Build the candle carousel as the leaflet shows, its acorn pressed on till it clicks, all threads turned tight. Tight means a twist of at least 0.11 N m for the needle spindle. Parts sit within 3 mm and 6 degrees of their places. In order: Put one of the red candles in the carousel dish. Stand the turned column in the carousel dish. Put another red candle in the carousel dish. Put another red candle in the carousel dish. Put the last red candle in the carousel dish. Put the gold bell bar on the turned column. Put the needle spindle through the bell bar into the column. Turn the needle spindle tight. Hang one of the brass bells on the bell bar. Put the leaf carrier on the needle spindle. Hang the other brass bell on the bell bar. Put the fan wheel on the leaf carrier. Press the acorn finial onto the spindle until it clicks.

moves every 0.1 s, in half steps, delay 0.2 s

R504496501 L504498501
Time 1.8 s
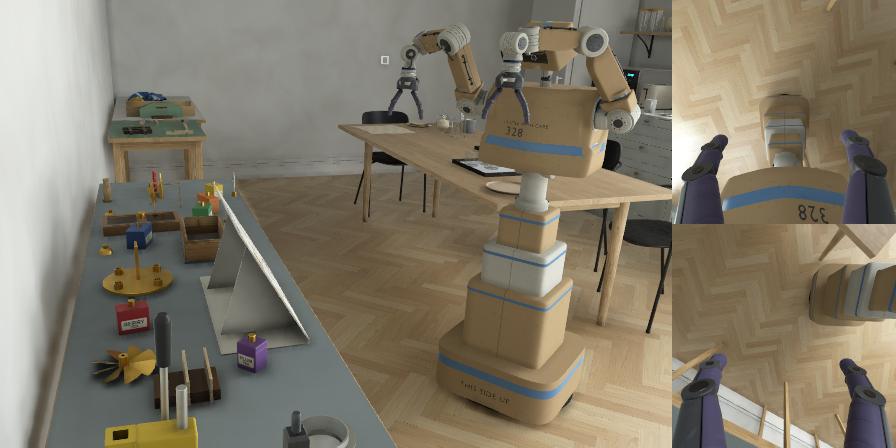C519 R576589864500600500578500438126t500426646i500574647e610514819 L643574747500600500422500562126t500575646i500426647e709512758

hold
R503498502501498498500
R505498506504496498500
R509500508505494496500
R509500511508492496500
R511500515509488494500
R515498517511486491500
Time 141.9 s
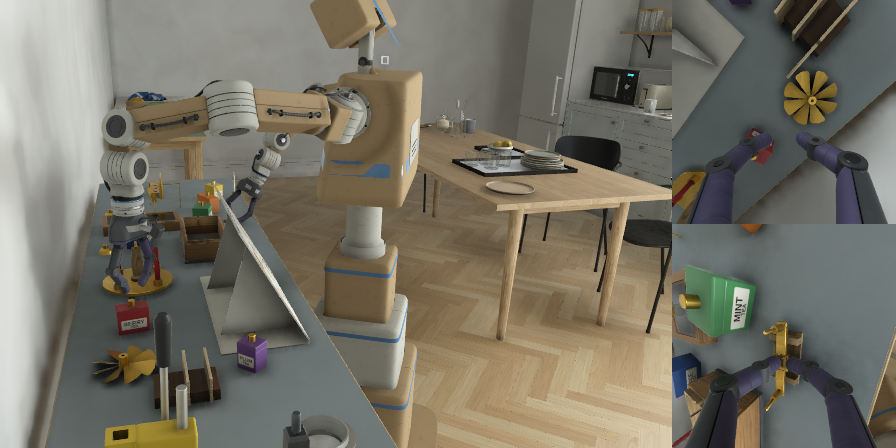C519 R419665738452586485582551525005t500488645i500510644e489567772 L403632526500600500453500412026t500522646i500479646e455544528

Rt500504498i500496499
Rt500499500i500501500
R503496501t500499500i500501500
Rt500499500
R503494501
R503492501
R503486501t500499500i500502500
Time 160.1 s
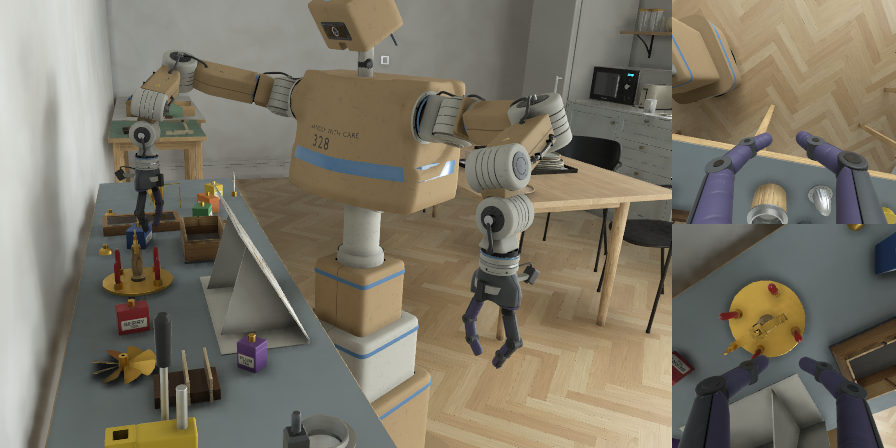C519 R385632622500600500520500598034t500474646i500525646e397539670 L566632466500600500553500415026t500522646i500479646e590545511

hold
hold
B493499502
B481498505
B468496509
B456495512
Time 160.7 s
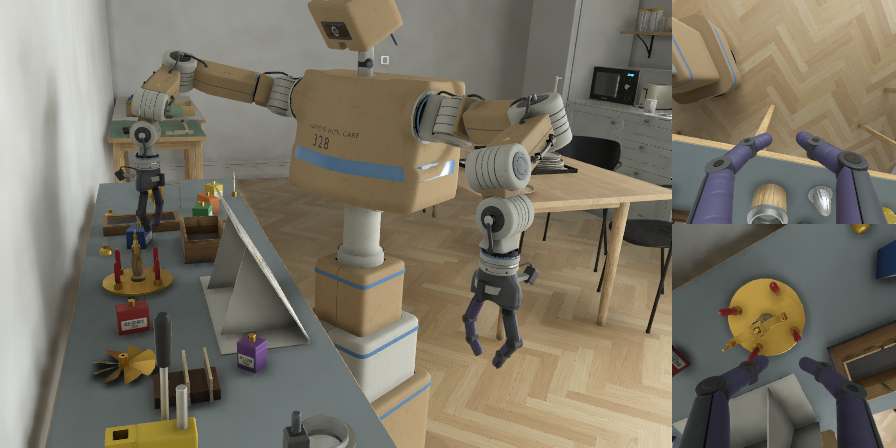C519 R385632622500600500518500598034t500474646i500525646e397539670 L566632466500600500553500415026t500522646i500479646e591544512

B446493514
B440492516
B436492517
B437492517
B440492516
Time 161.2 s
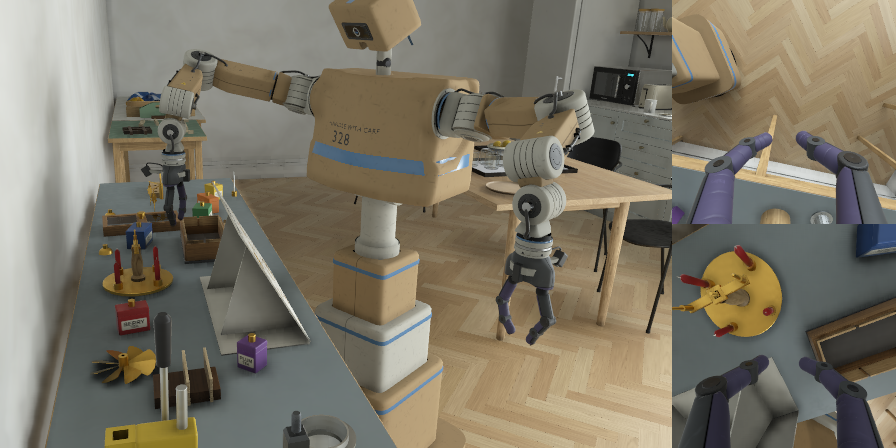C519 R402632638500600500513500599034t500474646i500525646e413539689 L591632492500600500557500418026t500522646i500479646e616544541

B445493515
B456495512
B468496509
B482497505
R498500499 B492497500
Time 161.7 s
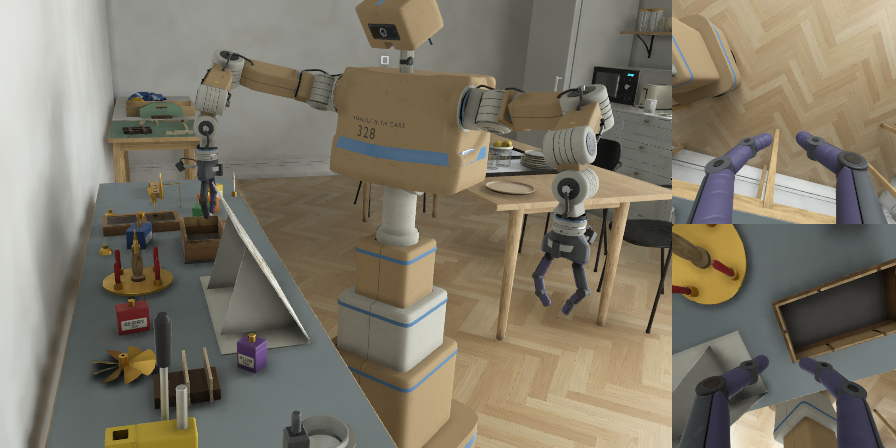C519 R419632655500600500508500600034t500474646i500525646e425539703 L614632518500600500561500421026t500522646i500479646e634544566

B496493492
B493485483
B489476474
B485468465
B480461456
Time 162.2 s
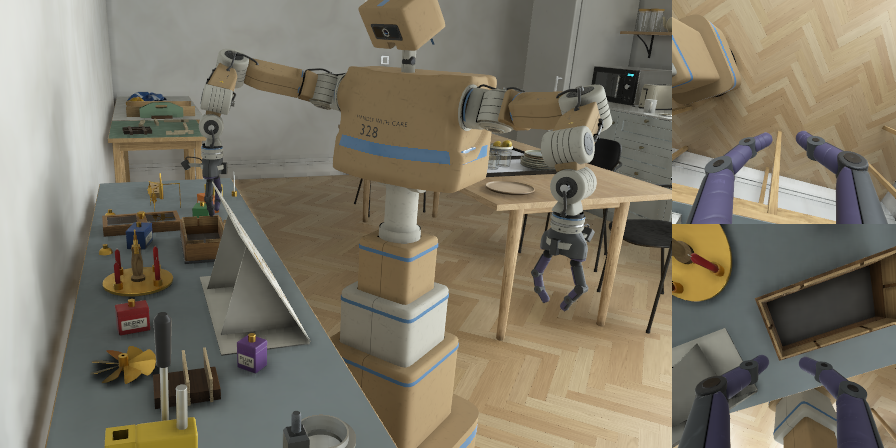C519 R418632661500600501510499600034t500474646i500525646e425539711 L611633521500600500560500420026t500522646i500479646e631544569

B477455450
B474449443
B471445438
B470444437
B468440434
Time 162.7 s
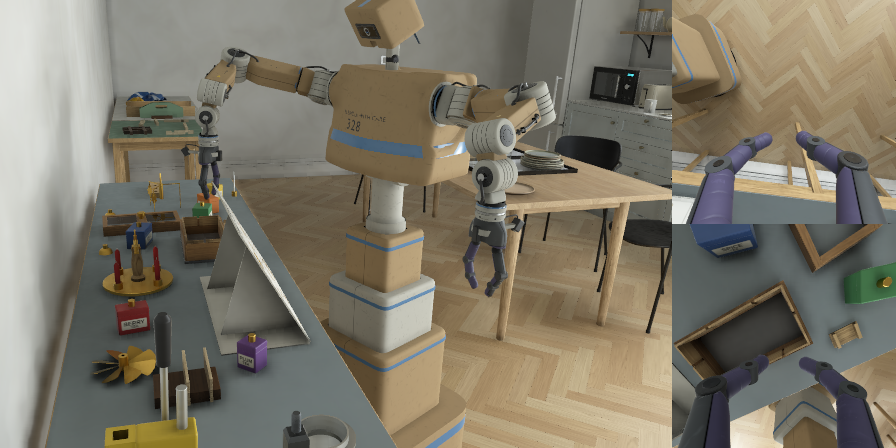C519 R406632713500600500528500596034t500474646i500525646e423539766 L570632540500600500544500410026t500522646i500479646e596544584

B469442436
B469442435
B471446439
B474451445
B476455450
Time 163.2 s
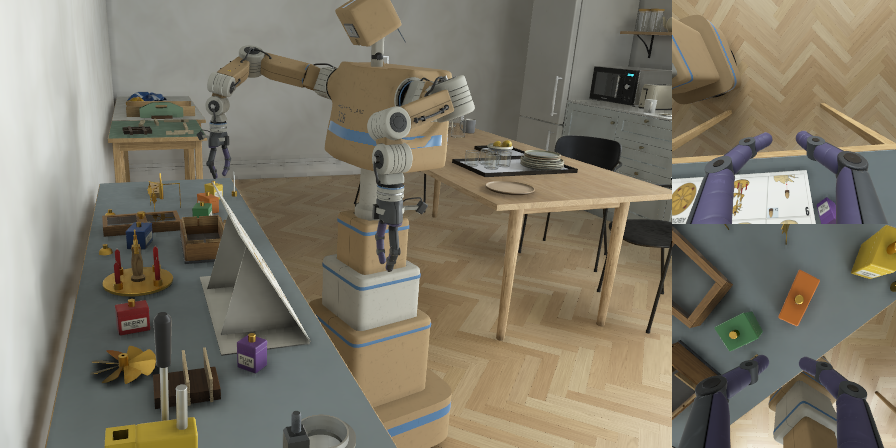C519 R404632772500600500547500588034t500474646i500525646e430539815 L528632569500600500524500403026t500522646i500479646e566544604

B480461457
B484468465
B489478476
B493486485
hold
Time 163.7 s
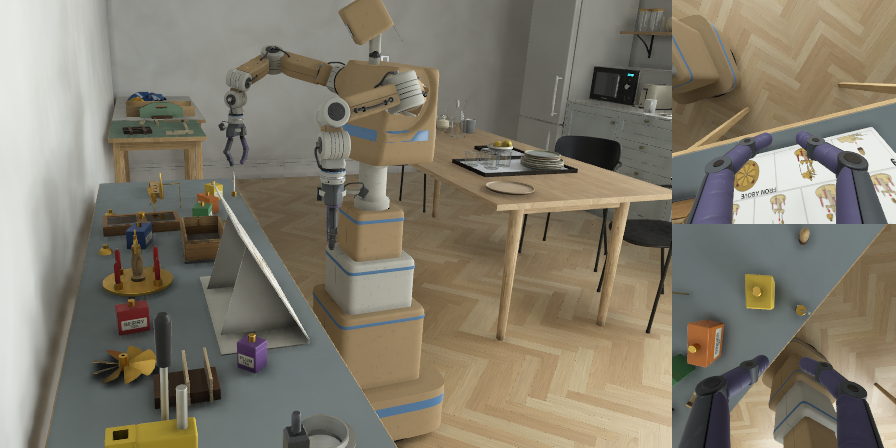C519 R413632822500600499562500578034t500474646i500525646e446539860 L498631600500600500506500400026t500522646i500479646e540544628

hold
hold
hold
hold
hold
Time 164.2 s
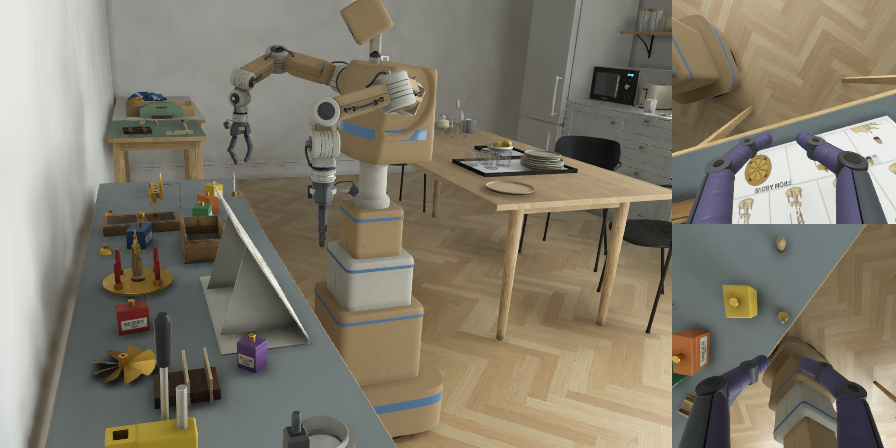C519 R414632826500600500564500577034t500474646i500525646e447539862 L496632602500600500505500400026t500522646i500479646e539544630

hold
R490500510500482500500
R478502518500462500500
R474506522500448500500e494514494
R476512522500440500500e492516490
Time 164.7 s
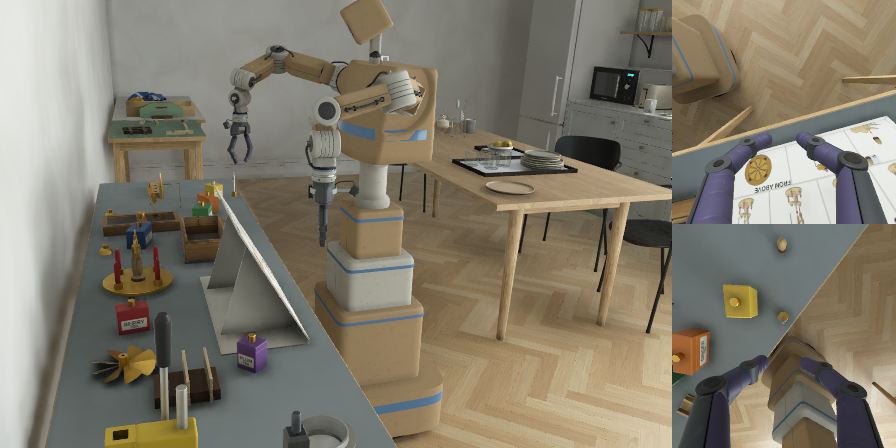C519 R413632827500600500557500582034t500474646i500525646e447539862 L496632602500600500505500400026t500522646i500479646e539544630

R478520520500438502500e492524492
R482524516500440502500e492524492
R490526510500450502500e494524496
R496522506500462502500e494524494
R500514504500478500500
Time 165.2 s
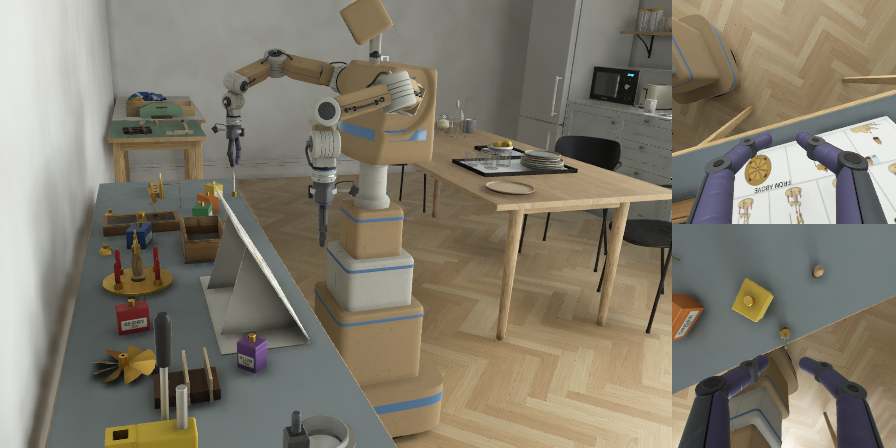C519 R407637831500600500513500599034t500474646i500525646e446543861 L496632602500600500505500400026t500522646i500479646e539544629

hold
hold
hold
hold
hold
hold
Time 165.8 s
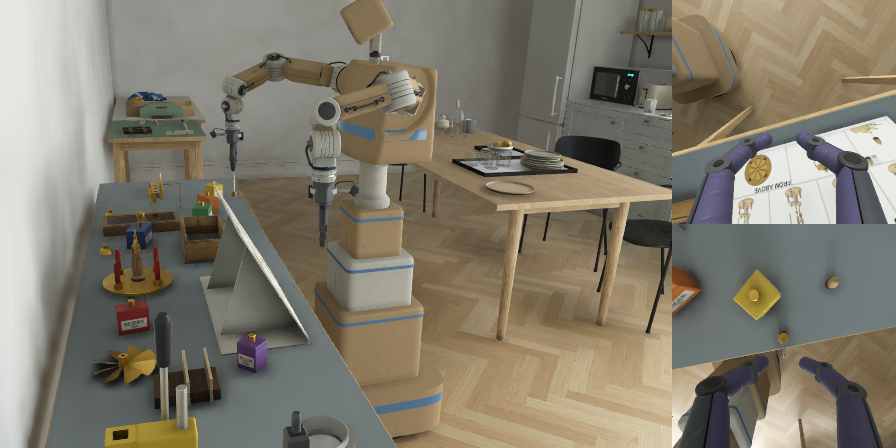C519 R406640832500600500495500600034t500474646i500525646e445546861 L496632602500600500505500400026t500522646i500479646e539544629

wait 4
R504514502
R504530502
R502544502
R502550502498500502500
R502556502
R502556502
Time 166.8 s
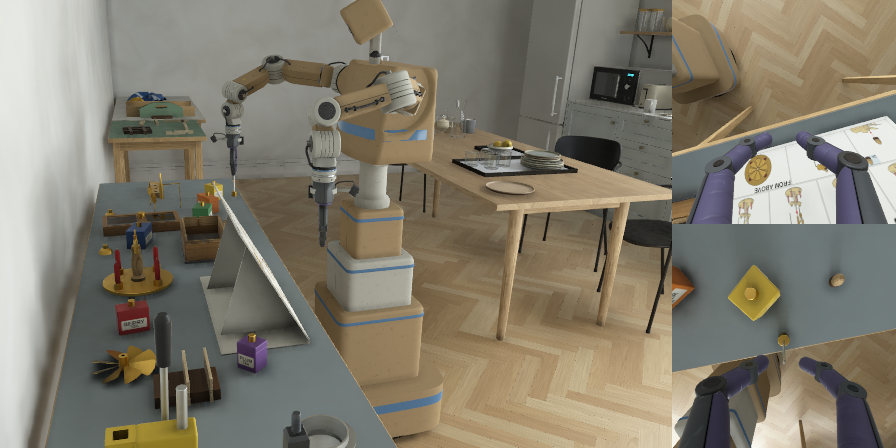C519 R406647832500600500495500600034t500474646i500525646e444551859 L496632602500600500505500400026t500522646i500479646e539544629

R502556502
R502550502
R502540502
R502530502
R502516502
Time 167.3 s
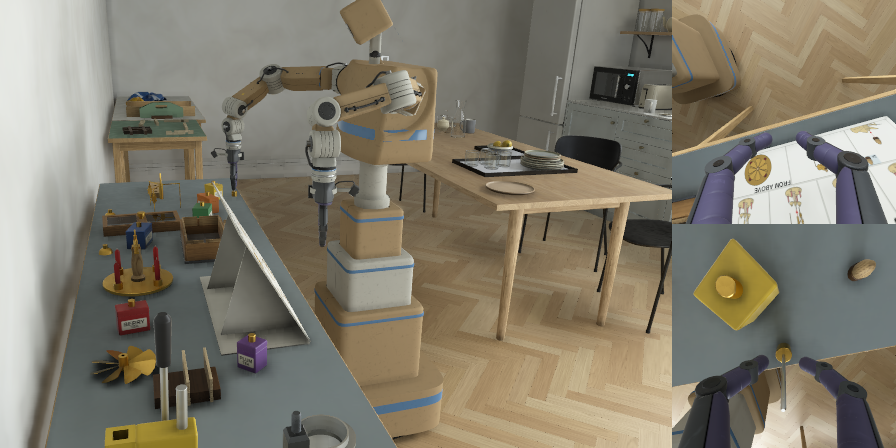C519 R406662832500600500495500600034t500474646i500525646e443560856 L496632602500600500505500400026t500522646i500479646e539544629

hold
hold
Rt500505500i500495500
hold
Rt500505500
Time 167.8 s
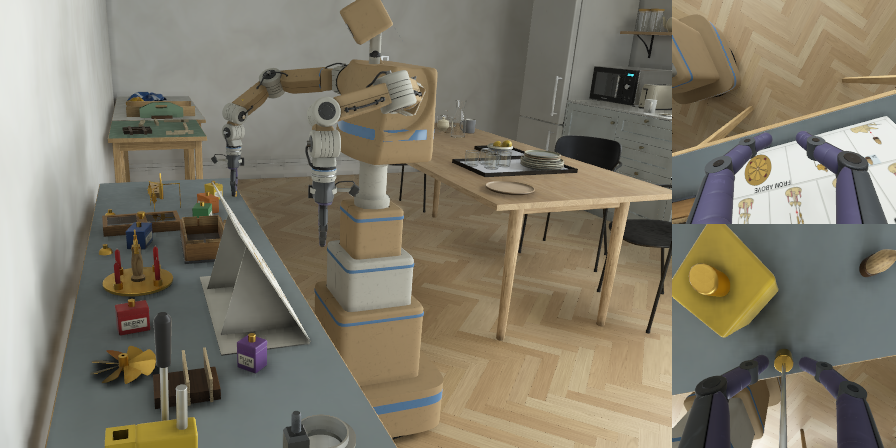C519 R406665832500600500495500600034t500475646i500525646e443561856 L496632602500600500505500400026t500522646i500479646e539544629

Rt500505500i500495500
Rt500505500i500495500
Rt500505500
Rt500499500i500498500
Rt500506498i500491497
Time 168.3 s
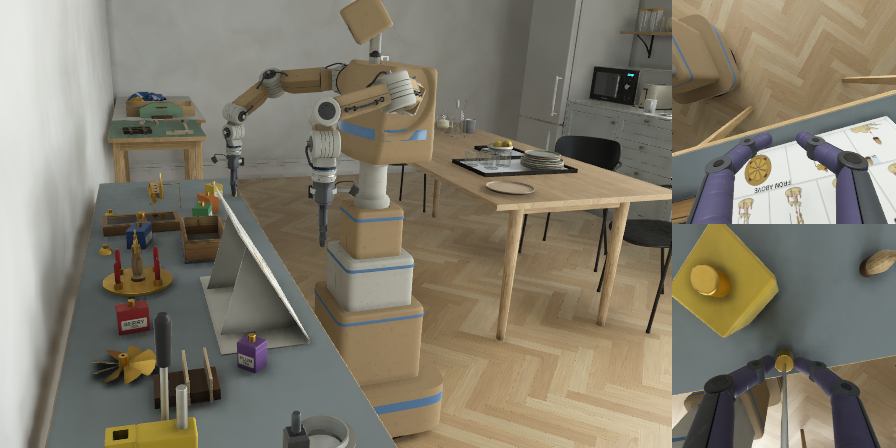C519 R406665832500600500495500600019t500483646i500518647e443561856 L496632602500600500505500400026t500522646i500479646e539544629

Rt500512495i500481492
Rt500518492i500475488
hold
Rt500517493i500476489
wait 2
R502480500
R502460500
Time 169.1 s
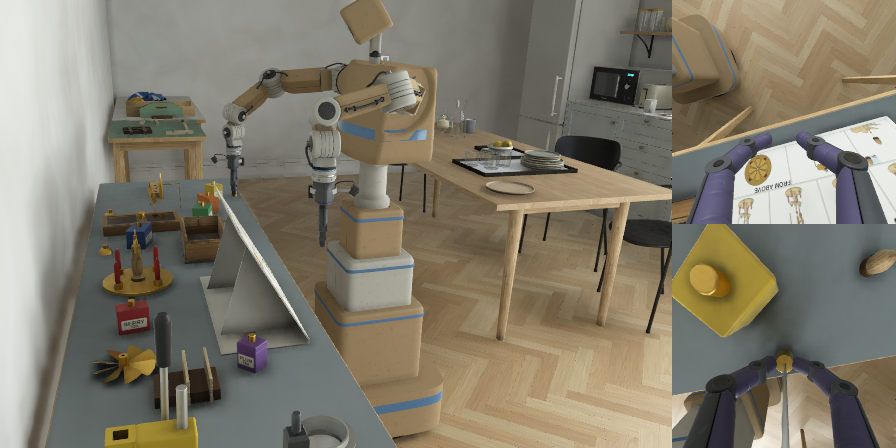C519 R406665832500600500495500600015t500484645i500516646e443561856 L496632602500600500505500400026t500522646i500479646e539544629

R502434500500494500500
R500416498500484500500
R500402494500474500500
R498396494500468498500
R498394492500466498500
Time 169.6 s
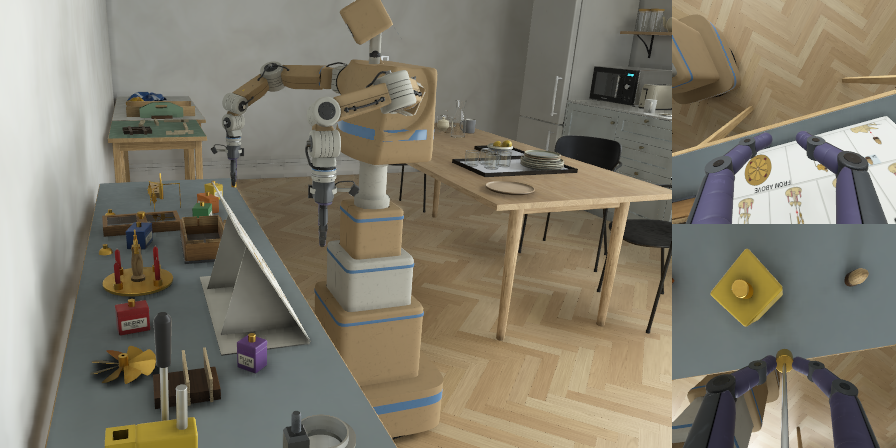C519 R406651831499600499487500599015t500484645i500516646e444550860 L496632602500600500505500400026t500522646i500479646e539544629

R498398492502468498500
R498408492502472500500
R498422490500478500500
R500442492500484498500
R500464494500492498500
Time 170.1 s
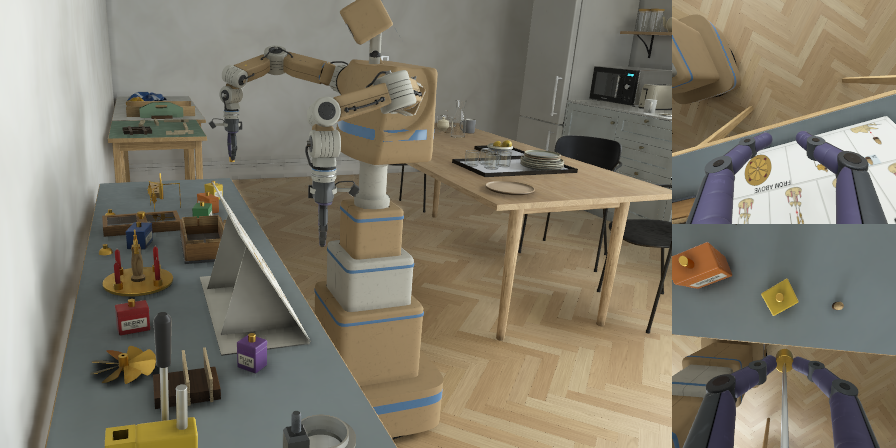C519 R405626829499600500461500592015t500484645i500516646e447536859 L496632602500600500505500400026t500522646i500479646e539544629

R500482498500496498500
hold
hold
hold
hold
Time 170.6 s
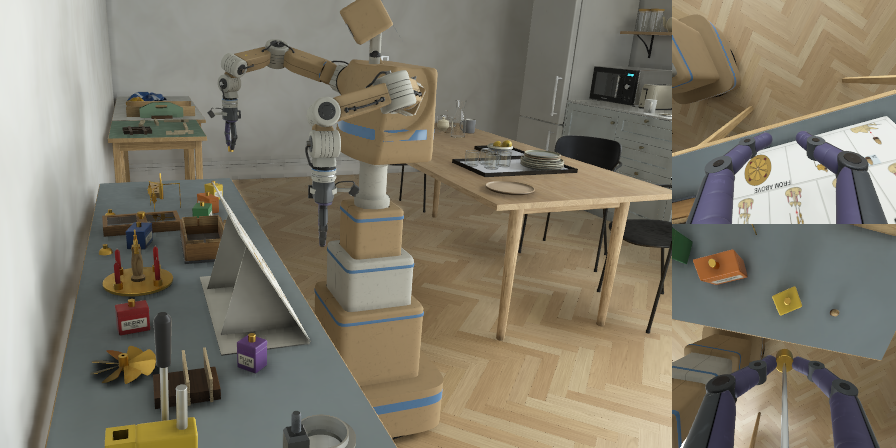C519 R404619827500600500455500589015t500484645i500516646e447534858 L496632602500600500505500400026t500522646i500479646e539544629

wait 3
B501502502
B504509510
B508519521
B512529532
B515539542
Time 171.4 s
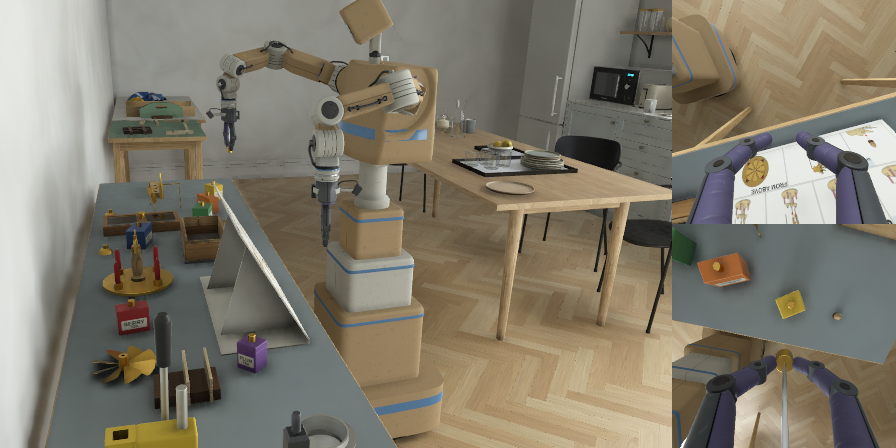C519 R402620820500600499453501588015t500484645i500516646e444534851 L501631598500600499508499400026t500522646i500479646e543544625

B518548552
B521554559
B523560565
B524564569
B524567572
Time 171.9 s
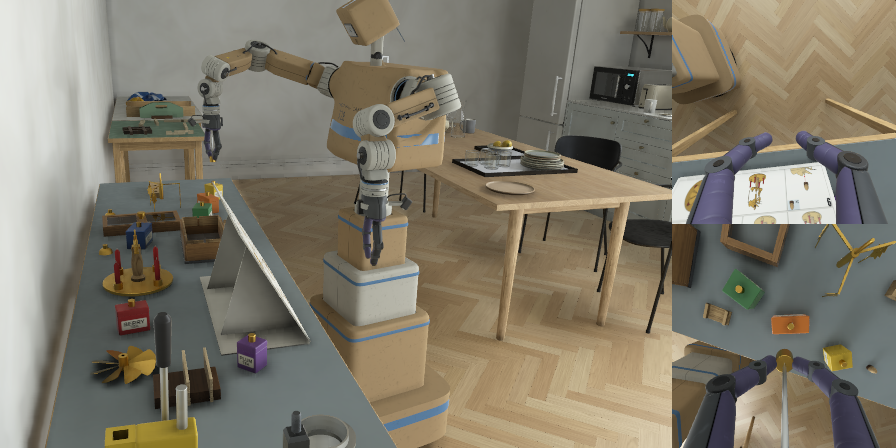C519 R395619766500600500437501578015t500484645i500516646e430534805 L533632566500600500526500404026t500522646i500479646e570544602

B524566571
R505496504499500502500 B524564569
B522558563
B520553557
B518548551
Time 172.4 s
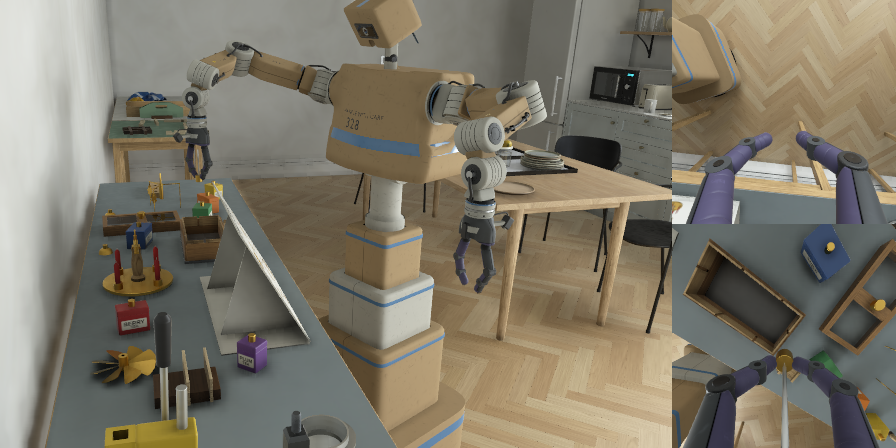C519 R401619694500600500420500560015t500484645i500516646e425534742 L585632535500600500549500413026t500522646i500479646e611544579

B515539542
B511528531
B507518520
B504508509
B504502501
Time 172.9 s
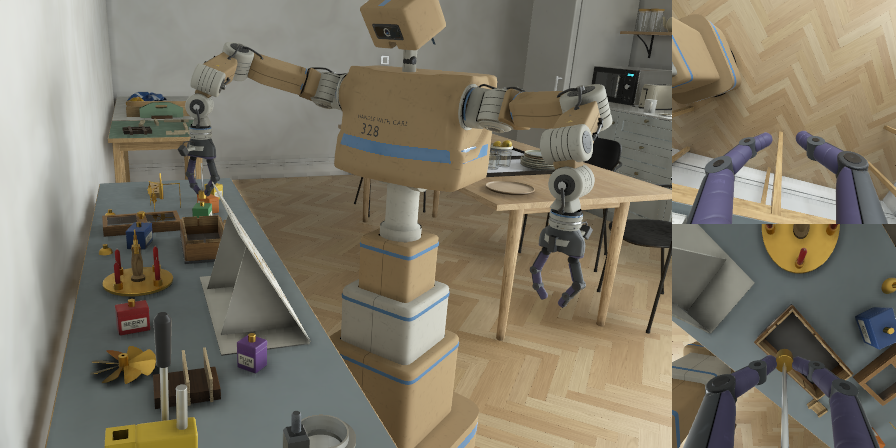C519 R412619657500600500412500548015t500484645i500516646e429534707 L616632524500600500561500421026t500522646i500479646e636544572

B509500497
B515501495
B521501494
B528502493
B533502492
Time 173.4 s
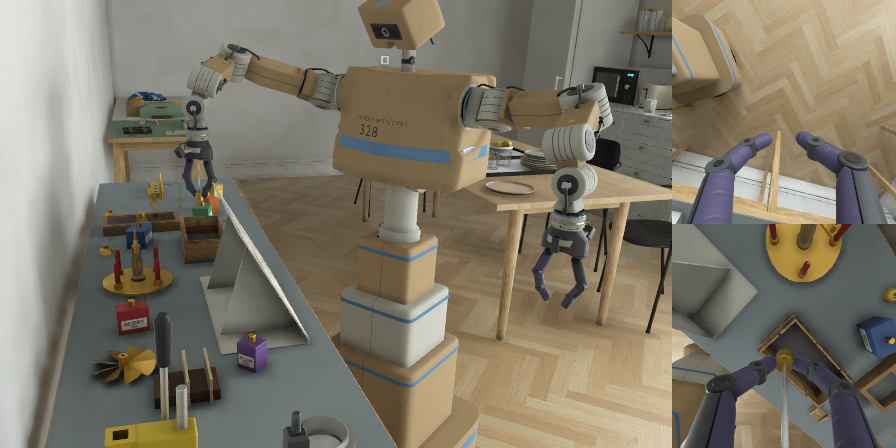C519 R409619654500600500413500548015t500484645i500516646e428534703 L612632520500600500560500420026t500522646i500479646e633544568

B538503490
B541503489
B543503489
B545504489
B544504489
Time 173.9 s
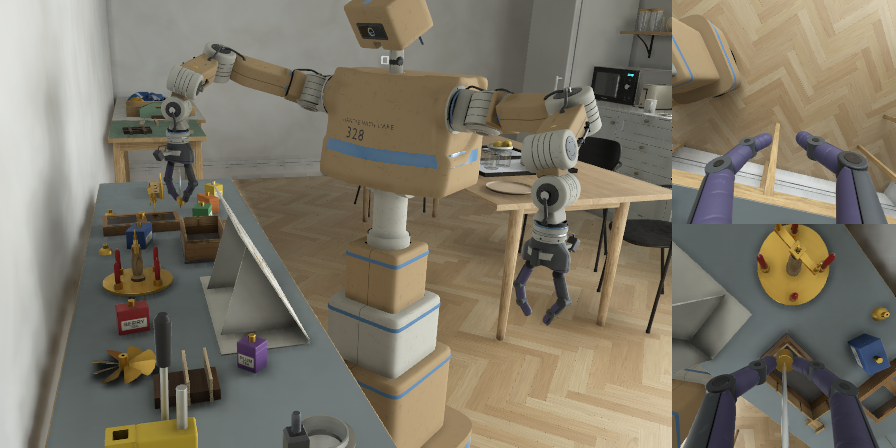C519 R397619641500600500414500552015t500484645i500516646e416534690 L594632500500600500557500418026t500522646i500479646e616544546

B545504489
B543503490
B539503490
B535503491
B530503492
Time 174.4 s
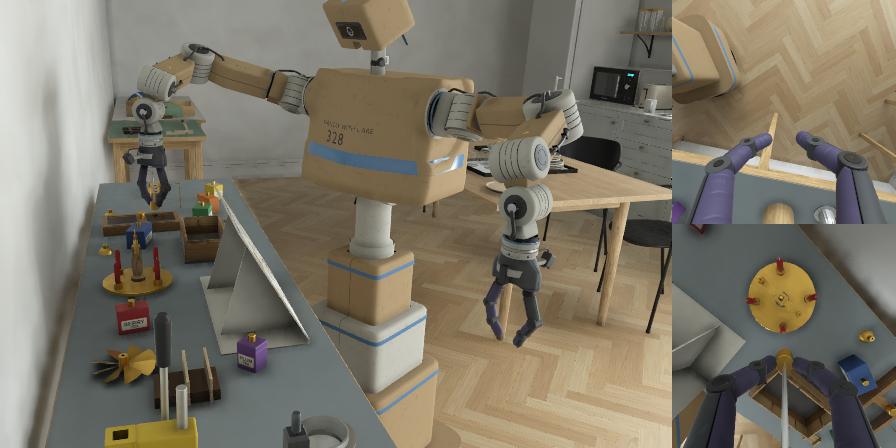C519 R383620628500600500416500555015t500484645i500516646e404534677 L575632480500600500554500416026t500522646i500479646e599544526

B525502494
B519501496
B512501497
hold
hold
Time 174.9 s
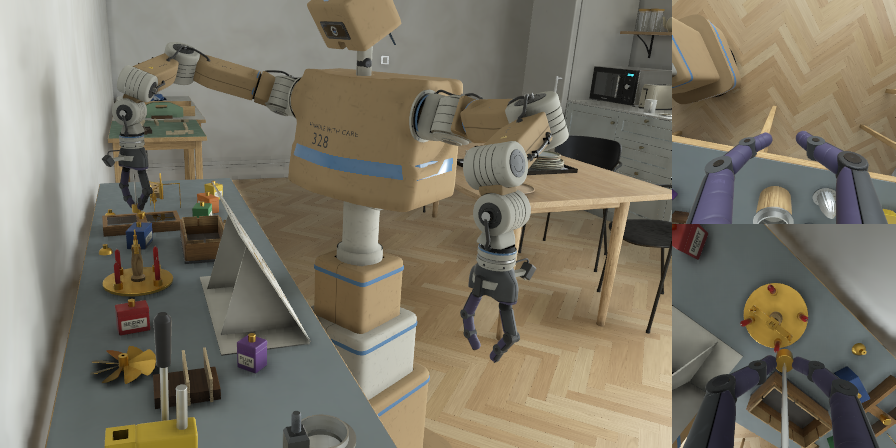C519 R375619622500600500417500556015t500484645i500516646e398534671 L565632470500600500553500415026t500522646i500479646e591544516

hold
hold
hold
hold
hold
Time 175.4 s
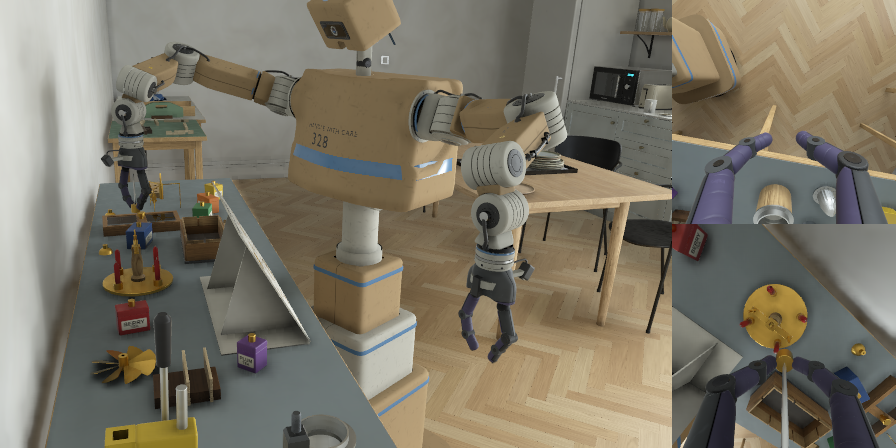C519 R375619622500600500418500557015t500484645i500516646e397534670 L565632469500600500553500415026t500522646i500479646e589544514

hold
R505508487500496500500
R508520470500492500500
R508540461499488502500
R506554465499486502500
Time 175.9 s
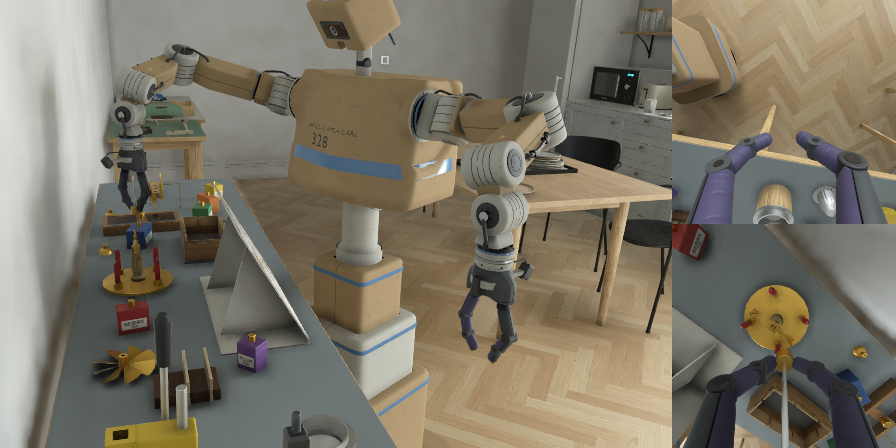C519 R376622619500600500416500554015t500484645i500516646e398535666 L565632470500600500553500415026t500522646i500479646e589544515

R505550480499488502500
R504536493497492501500
R502518501497496501500
hold
hold
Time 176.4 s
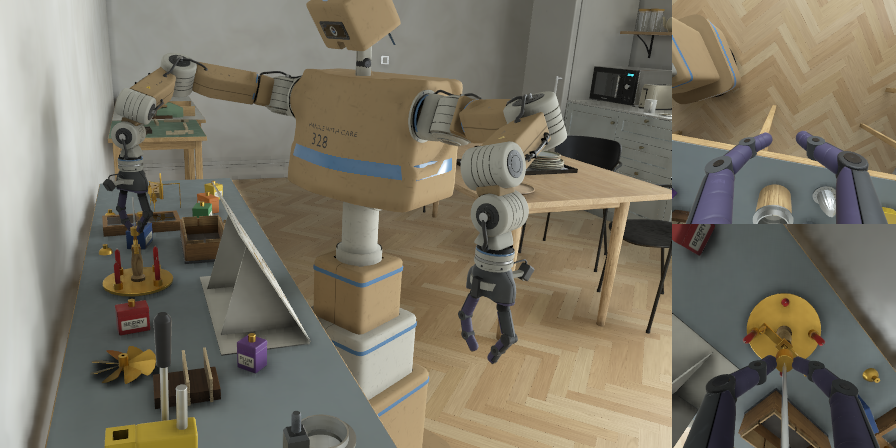C519 R377632613499600499412500547015t500484645i500516646e398541660 L565632469500600500553500415026t500522646i500479646e589544515

hold
hold
hold
R501496503
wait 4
R501498503
hold
hold
R501500503
R502502504
R501506505
R500508504
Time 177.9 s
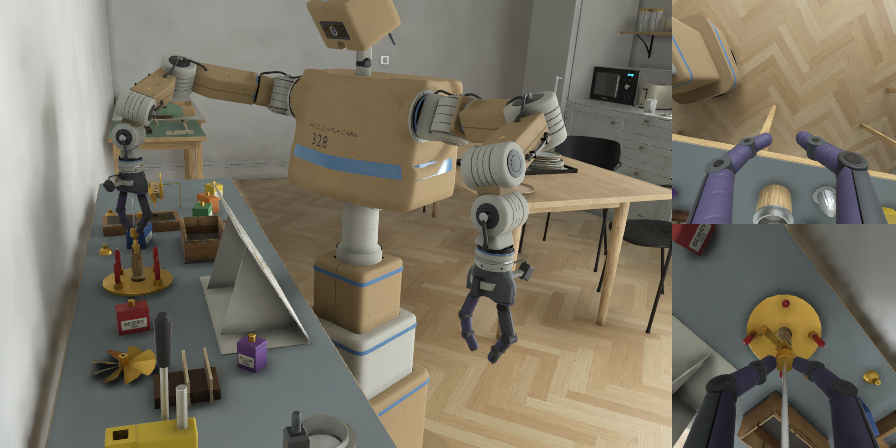C519 R377633613499600499412500547015t500484645i500516646e398541660 L565632469500600500553500415026t500522646i500479646e589544515

R500508504
R501506503
R501506503
R501506503
R501508503
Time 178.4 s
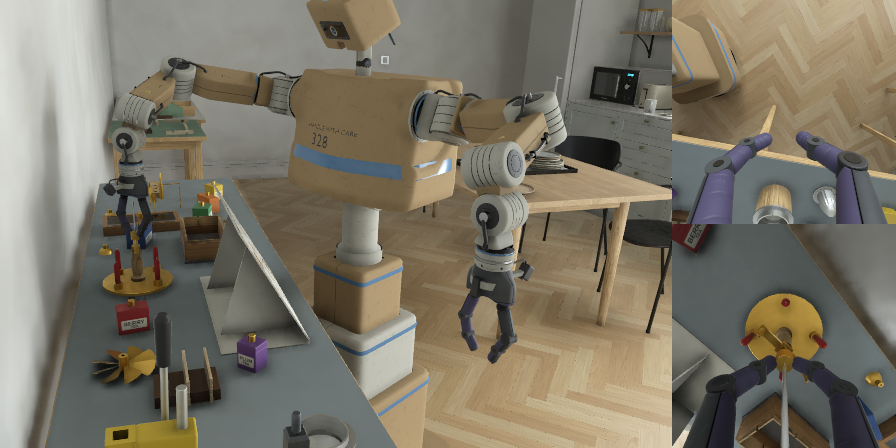C519 R377635613499600499412500547015t500484645i500516646e398543660 L565632469500600500553500415026t500522646i500479646e589544515

R501510503
R502510504
R502508504
R501506503
hold
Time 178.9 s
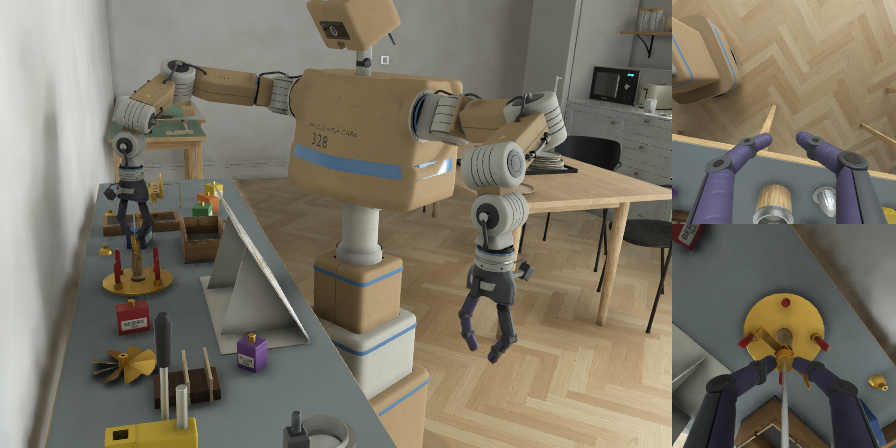C519 R377638613499600499412500547015t500484645i500516646e397544660 L565632469500600500553500415026t500522646i500479646e589544515

R501496503
hold
hold
hold
hold
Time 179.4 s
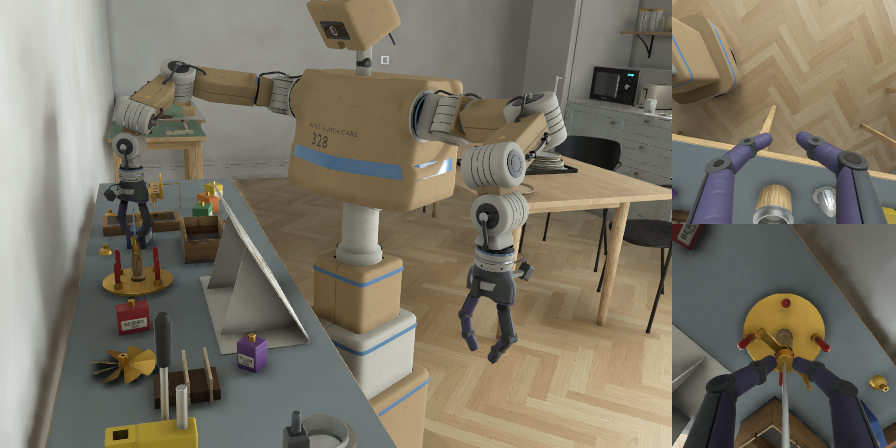C519 R377638613499600499412500547015t500484645i500516646e397544660 L565632469500600500553500415026t500522646i500479646e589544515

hold
R500498504500546500500t500520490i500472486
R501498503500594500500i500471485
R501498503500616500500t500521490
R500498504500620500500
R500498504500620500500i500470485
R500498504500620500500e504506489
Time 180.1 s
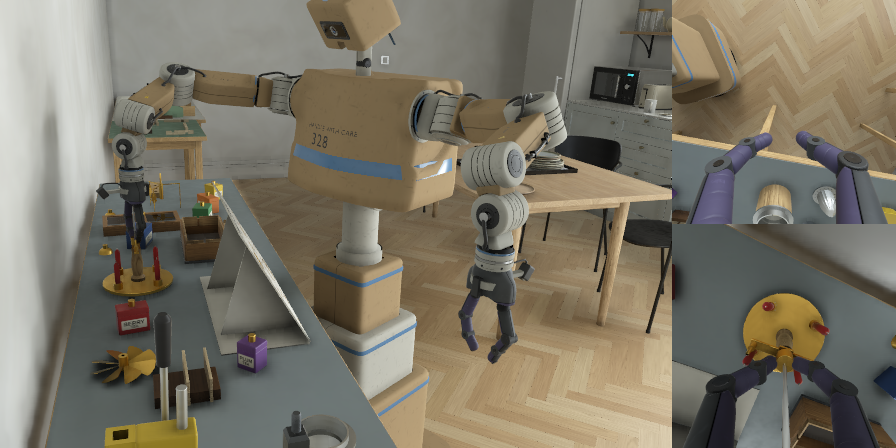C519 R377638613499600500457500590015t500485645i500516646e397548660 L565632469500600500553500415026t500522646i500479646e589544515

R500498504500618500500e505496487
R500498504500618500500
R500498504500618500500e503506490
R500498504500618500500e504498489
R500498504500618500500
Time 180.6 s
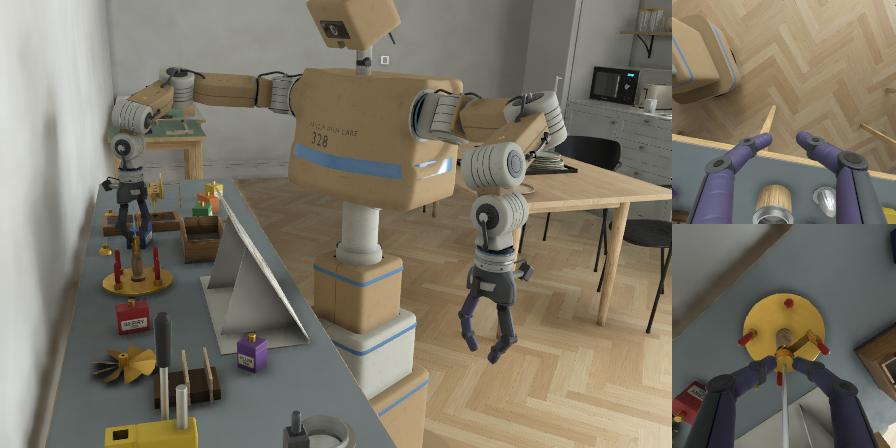C519 R377638613499600501559500581015t500485645i500516646e397549659 L565632469500600500553500415026t500522646i500479646e589544515

R500498504500620500500e503502490
R501498505500620500500
R501498505500620500500e504498493
R501498505500620500500
R501498505500620500500e500500496
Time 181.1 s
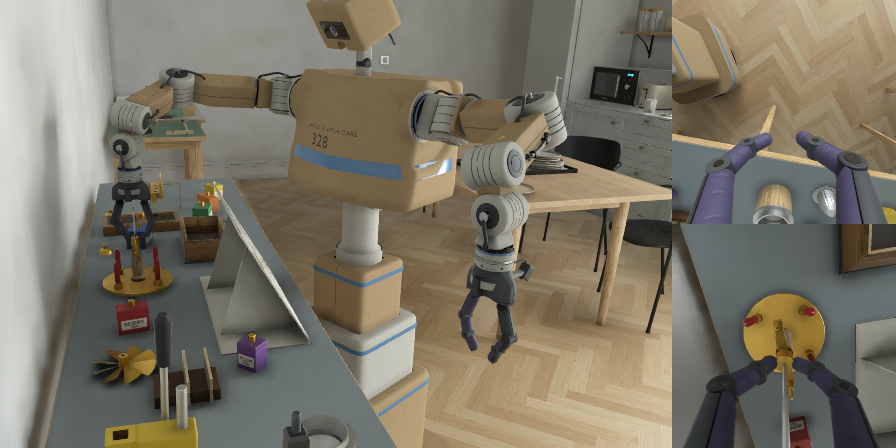C519 R376638613500600501600500498015t500485645i500516646e397549659 L565632469500600500553500415026t500522646i500479646e589544515

R501498505500618500500e503500495
R501498505500618500500
R501498505500620500500e502502497
R501498505498618499500
R502498504498618499500e500498500
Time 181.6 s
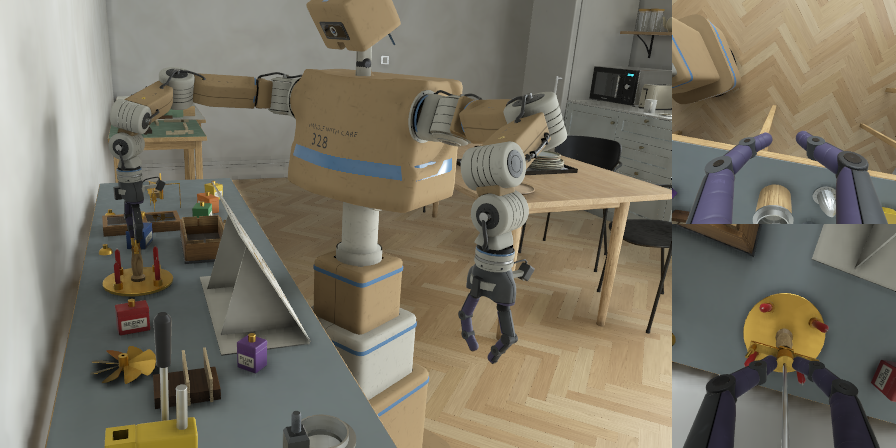C519 R377638613501600501546500411015t500485645i500516646e397550659 L565632469500600500553500415026t500522646i500479646e589544515

R502500504500620500500e500498496
R502498504500618500500
R502498504500618500500e499500497
R501500503500618500500
R501498503500610500500t500515494i500477490
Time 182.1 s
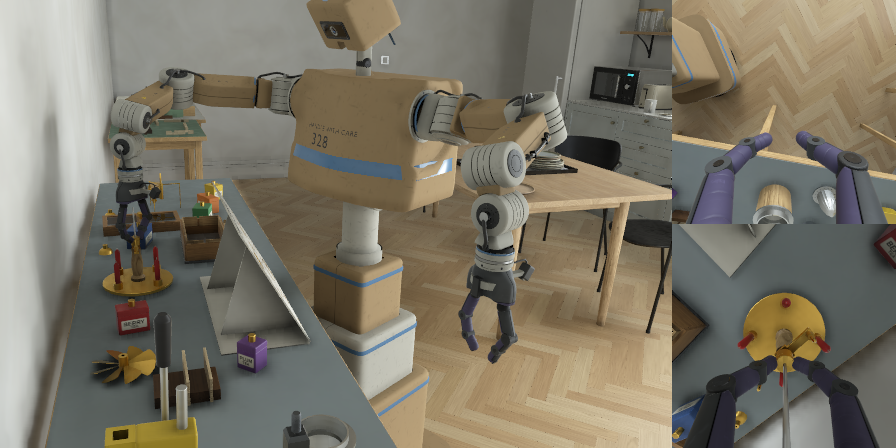C519 R377638614501600499444500417015t500485645i500516646e397550661 L565632469500600500553500415026t500522646i500479646e589544515

R501498503498574499500t500505498i500492497
Rt500499500i500501500
R501500505500504500500t500497500i500503500
Rt500497500i500504500
hold
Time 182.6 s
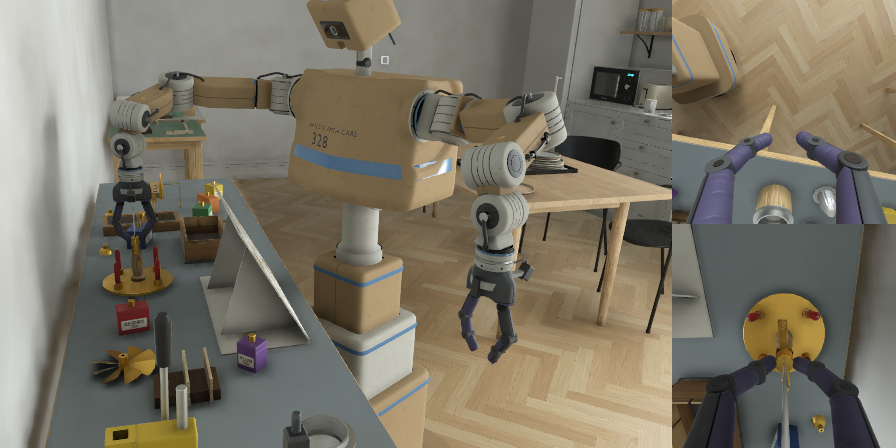C519 R377638613500600499403500477018t500483646i500518646e396551661 L565632469500600500553500415026t500522646i500479646e589544515

R501498503
Rt500498500
R501496503500492500500
R501490503500452500500t500498500e504482489
R499484502502406501500
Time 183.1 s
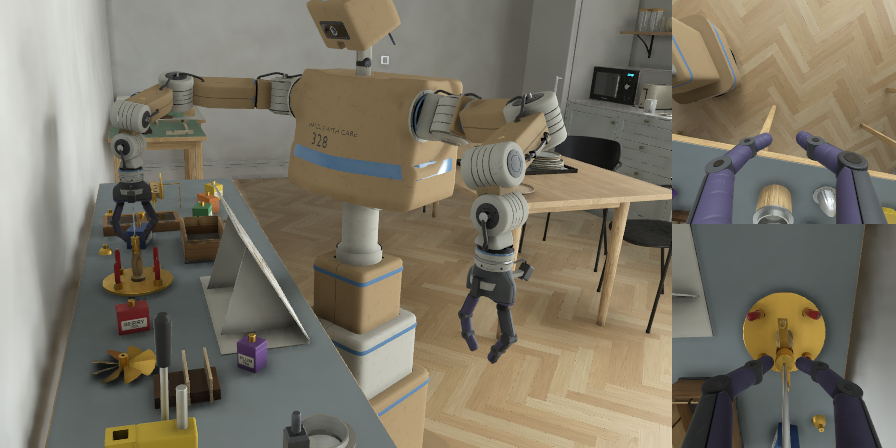C519 R377638614500600499403500475025t500479646i500521646e396551661 L565632469500600500553500415026t500522646i500479646e589544515

R500486500502382501500
R501496503500378500500
R501496503500378500500
R500496504500378500500e508480486
R501496503500378500500
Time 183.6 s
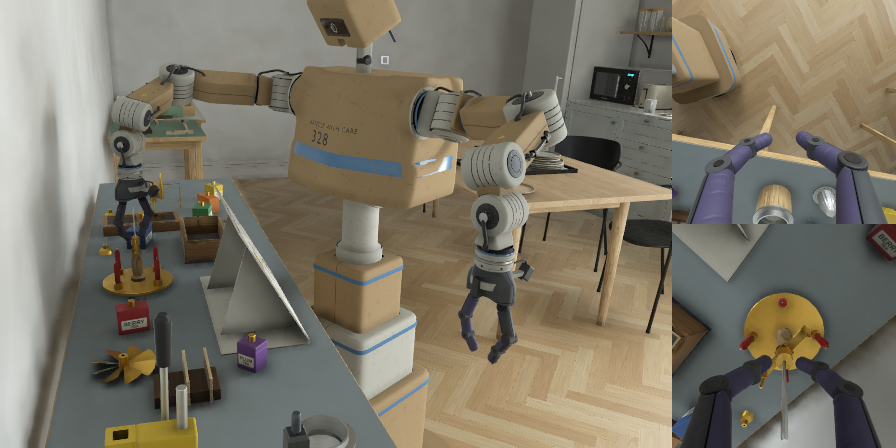C519 R377637613500600500457500410026t500478646i500521646e397547659 L565632469500600500553500415026t500522646i500479646e589543514

R502498504500376500500e504494493
R501496503500378500500
R501500505500378500500e501506494
R501498503500378500500
R501498503500378500500e500504496
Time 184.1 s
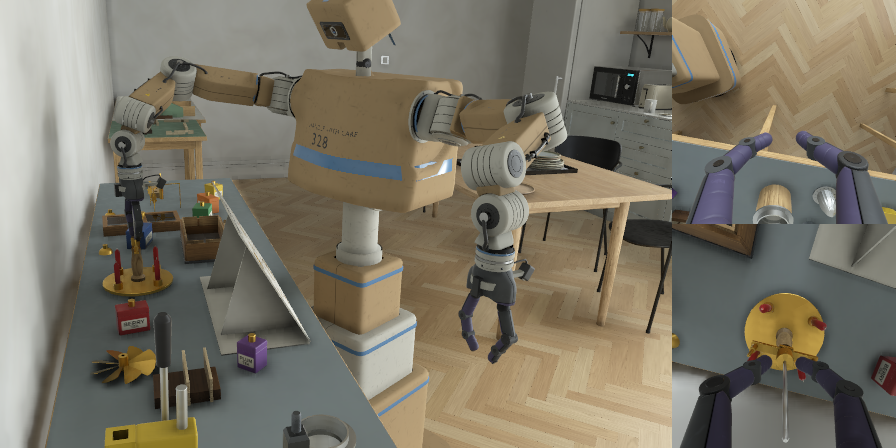C519 R377636613500600500570500429026t500478646i500521646e398543659 L565632469500600500553500415026t500522646i500479646e589544515

R501496503500378500500e499506497
R501498503500376500500
R501500503500376500500e501504494
R501498503500378500500e500508496
R501498505500378500500
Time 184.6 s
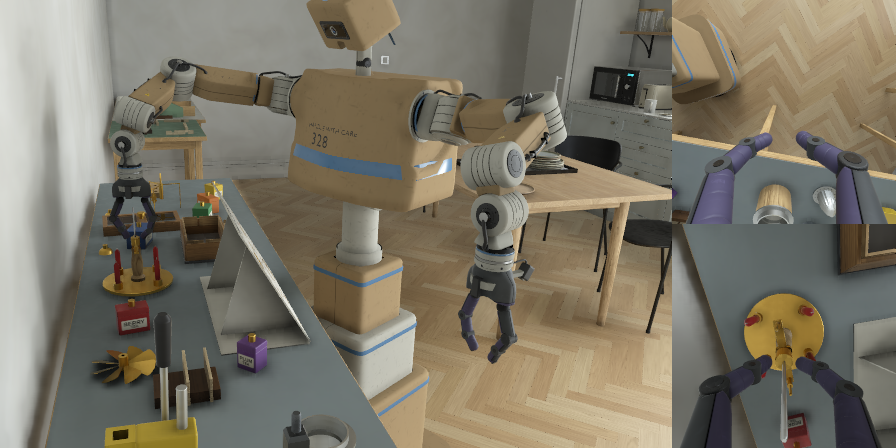C519 R377637613500600500598500520026t500478646i500521646e398543659 L565632469500600500553500415026t500522646i500479646e589544515

R500498504500378500500e502500492
R501498503500376500500e501502494
R501498503498376499500e501504494
R501498503500376500500e501504494
R500498504500380500500e500506496
